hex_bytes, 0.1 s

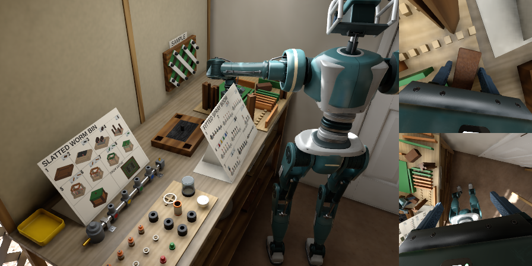R 730 503 1550, 0 100 0, 100 0 -7, 110. L 177 939 1487, 10 98 -18, -88 0 -48, 61. Base. Camera 1835, -1 59 80, 100 1 0

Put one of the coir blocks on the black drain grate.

80080080080080080000080380380780B7EC803A71800800800
